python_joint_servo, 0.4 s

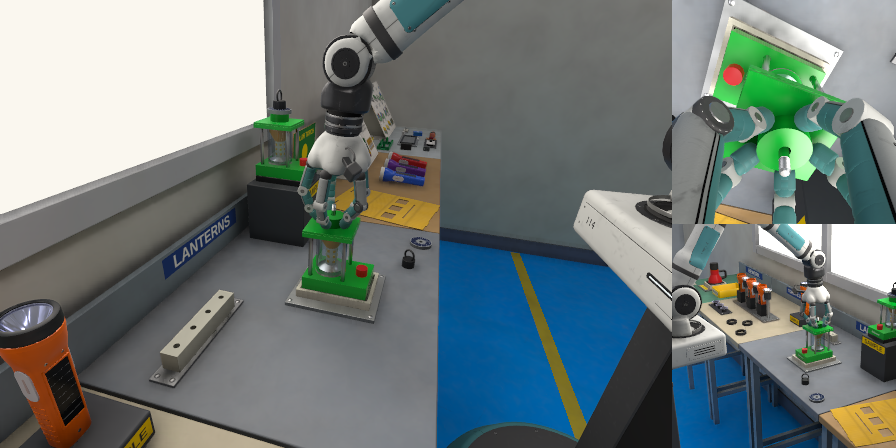R joints 4 24 107 -2 46 32, 585 -41 162, 5 -3 -100, 82 -56 6, 40, tips 0 -26 147, 25 -8 147, 16 23 147, -17 25 147, -26 -8 146. Torso joints 657. Camera 492 548 428, 13 -89 -43, -98 -17 5
arm.servo_j([0.066, 0.421, 1.866, -0.042, 0.797, 0.563])
arm.gripper.move(0.040)
arm.move_thumb(0.000, -0.026, 0.147)
arm.move_index(0.025, -0.008, 0.147)
arm.move_middle(0.016, 0.023, 0.147)
arm.move_ring(-0.017, 0.025, 0.147)
arm.move_little(-0.026, -0.008, 0.146)
torso.move(0.657)

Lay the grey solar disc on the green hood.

arm.servo_j([0.088, 0.327, 1.908, -0.044, 0.809, 0.515])
arm.gripper.move(0.057)
arm.move_thumb(0.000, -0.036, 0.147)
arm.move_index(0.034, -0.011, 0.147)
arm.move_middle(0.022, 0.030, 0.147)
arm.move_ring(-0.023, 0.031, 0.147)
arm.move_little(-0.035, -0.011, 0.146)
